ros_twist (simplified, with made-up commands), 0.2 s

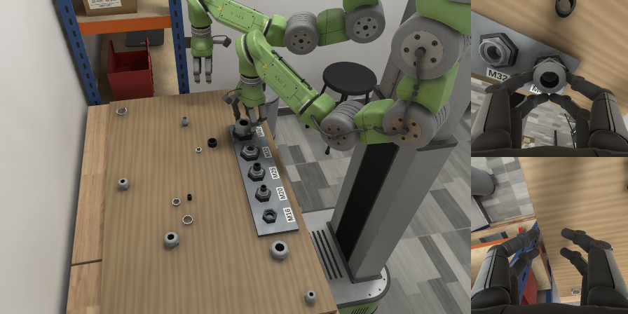R 439 -338 98, 0 0 -100, 19 98 0, 37, tips 19 -26 147, 18 27 146, -18 26 146, -18 -26 147. L 333 -119 61, 0 0 -100, 37 -93 0, 44, tips 18 30 146, 18 -30 146, -18 -7 140, -18 7 140. Base. Camera 547 740 832, -14 -68 -72, -98 19 1

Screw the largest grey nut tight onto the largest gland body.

right_twist: {linear: {x: 0.000, y: 0.000, z: 0.000}, angular: {x: 0.00, y: 0.00, z: 0.00}}
right_gripper: {position: 0.037}
right_thumb: {thumb_x: 0.000, thumb_y: 0.000, thumb_z: 0.000}
right_index: {index_x: 0.000, index_y: 0.000, index_z: 0.000}
right_middle: {middle_x: 0.000, middle_y: 0.000, middle_z: 0.000}
right_ring: {ring_x: 0.000, ring_y: 0.000, ring_z: 0.000}
left_twist: {linear: {x: -0.005, y: 0.025, z: -0.001}, angular: {x: -0.01, y: 0.00, z: -1.25}}
left_gripper: {position: 0.029}
left_thumb: {thumb_x: 0.000, thumb_y: 0.000, thumb_z: 0.000}
left_index: {index_x: 0.000, index_y: 0.000, index_z: 0.000}
left_middle: {middle_x: 0.000, middle_y: 0.000, middle_z: 0.000}
left_ring: {ring_x: 0.000, ring_y: 0.000, ring_z: 0.000}
cmd_vel: {linear: {x: 0.000, y: 0.000}, angular: {z: 0.00}}
